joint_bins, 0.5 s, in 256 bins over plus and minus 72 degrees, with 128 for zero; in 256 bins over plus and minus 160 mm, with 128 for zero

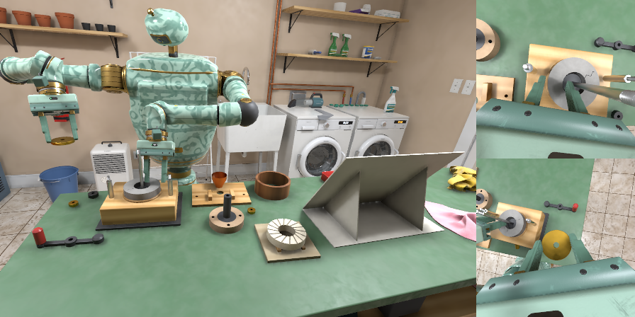R joints 115 79 -97 130 -118 82 4, 449 -294 246, 45 21 -87, 44 -90 1, 53. L joints 88 8 -93 103 88 -108 -55, 469 -43 114, 44 -4 -90, -10 -100 0, 40. Torso joints 314. Base. Camera 1195 81 493, -90 18 -39, 17 98 6

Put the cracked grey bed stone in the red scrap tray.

128 128 128 128 128 128 128 100 124 127 127 123 122 132 123 83 128 128 128 128
